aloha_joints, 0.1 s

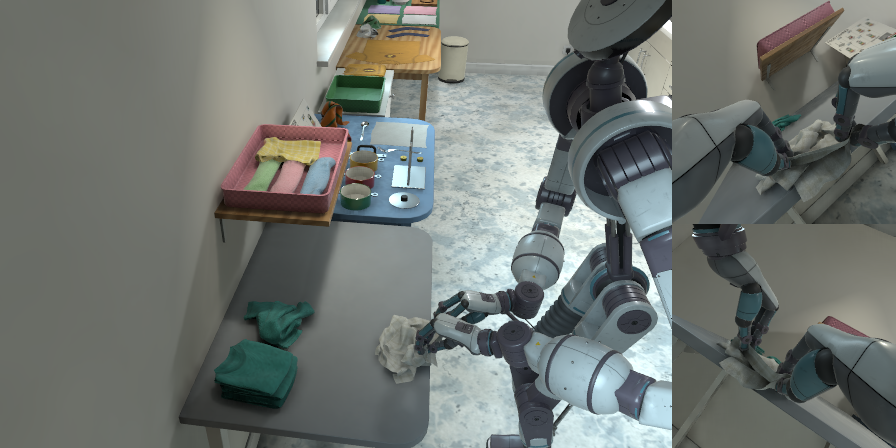R joints 8 29 -72 110 -91 -59 100, 354 82 766, 77 20 -61, 59 17 79, 0, tips 23 50 153, 32 66 156, 5 61 155. L joints -20 46 -22 127 -52 -24 79, 396 194 788, 53 -15 -83, -79 25 -55, 0, tips 19 -51 154, 31 -62 155, 4 -61 155. Torso joints 537. Base. Camera 456 1285 1892, 13 -82 -56, -99 -15 -1
[-0.340, 0.803, -0.388, 2.220, -0.906, -0.427, 1.380, 0.00, 0.019, -0.051, 0.154, 0.031, -0.062, 0.155, 0.004, -0.061, 0.155, 0.144, 0.507, -1.252, 1.922, -1.596, -1.023, 1.737, 0.00, 0.023, 0.050, 0.153, 0.032, 0.066, 0.156, 0.005, 0.061, 0.155, 0.537, 0.000, 0.000, 0.000]

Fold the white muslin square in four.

[-0.248, 0.926, -0.463, 2.247, -0.745, -0.458, 1.320, 0.00, 0.025, -0.085, 0.138, 0.028, -0.041, 0.145, 0.007, -0.050, 0.149, 0.147, 0.509, -1.239, 1.944, -1.557, -1.008, 1.706, 0.00, 0.025, 0.081, 0.139, 0.029, 0.040, 0.144, 0.007, 0.050, 0.149, 0.537, 0.000, 0.000, 0.000]
